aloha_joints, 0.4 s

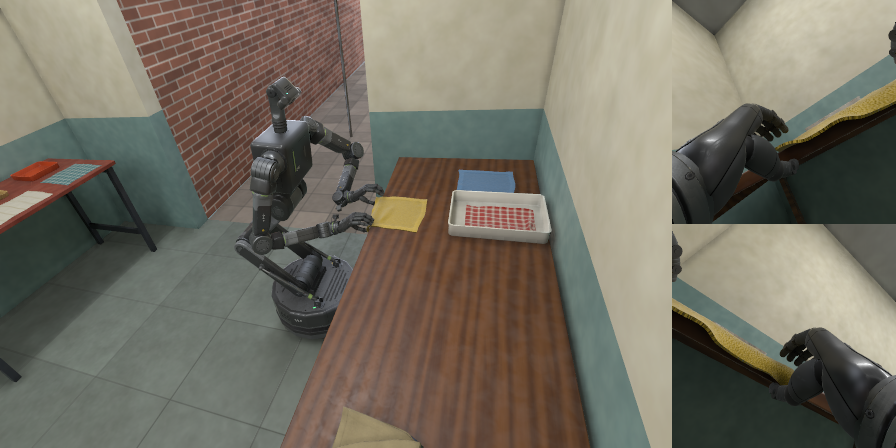R joints -9 20 -37 106 -116 -44 120, 422 -106 -3, 94 6 -34, 34 0 94, 46, tips 15 17 124, 21 78 125, 4 78 125, -12 77 122, -28 79 110. L joints 45 36 -110 108 -74 -99 115, 418 111 2, 94 -5 -34, -34 0 -94, 47, tips 15 -17 124, 21 -78 126, 4 -79 125, -12 -79 122, -27 -81 109. Torso joints 250. Base. Camera 829 -1388 986, -33 74 -58, 94 31 -13
[0.793, 0.631, -1.919, 1.881, -1.295, -1.722, 2.001, 0.49, 0.015, -0.017, 0.124, 0.021, -0.078, 0.126, 0.004, -0.079, 0.125, -0.012, -0.079, 0.122, -0.027, -0.081, 0.109, -0.155, 0.346, -0.652, 1.853, -2.022, -0.770, 2.101, 0.48, 0.015, 0.017, 0.124, 0.021, 0.078, 0.125, 0.004, 0.078, 0.125, -0.012, 0.077, 0.122, -0.028, 0.079, 0.110, 0.250, 0.000, 0.000, 0.000]

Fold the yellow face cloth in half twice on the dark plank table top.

[0.802, 0.638, -1.913, 1.898, -1.287, -1.714, 1.990, 0.40, 0.015, -0.022, 0.124, 0.021, -0.074, 0.125, 0.004, -0.076, 0.125, -0.012, -0.073, 0.122, -0.027, -0.077, 0.109, -0.174, 0.334, -0.624, 1.892, -2.014, -0.731, 2.075, 0.38, 0.016, 0.024, 0.123, 0.021, 0.072, 0.125, 0.004, 0.074, 0.125, -0.012, 0.073, 0.122, -0.028, 0.075, 0.110, 0.251, 0.000, 0.000, 0.000]
